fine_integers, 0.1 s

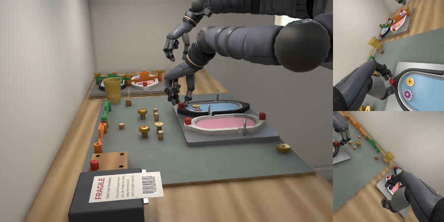R 519 -371 146, 0 0 -100, 97 26 0, 34, tips 15 22 124, 24 71 126, 6 71 125, -10 40 66, -22 39 60. L 555 -56 62, 5 3 -100, -71 71 -1, 23, tips 15 -28 124, 24 -66 125, 6 -66 126, -10 -40 65, -22 -40 58. Base. Camera 682 869 360, -8 -94 -33, -99 10 -3
51912,-37079,14558,19144,24897,12,3369,1480,2225,12438,2409,7081,12555,643,7106,12504,-977,4027,6561,-2152,3888,5956,55504,-5586,6247,-11814,28510,185,2276,1513,-2784,12442,2407,-6554,12524,614,-6566,12570,-989,-4004,6548,-2171,-3977,5778,0,0,0

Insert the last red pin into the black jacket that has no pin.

51899,-37065,14572,19142,24897,12,3363,1499,2217,12396,2413,7088,12553,645,7098,12499,-983,4040,6517,-2116,3899,5905,56563,-4081,8030,-12187,28355,200,2575,1512,-2676,12442,2407,-6754,12524,667,-6761,12475,-996,-4010,6538,-2147,-3974,5823,2,0,-3
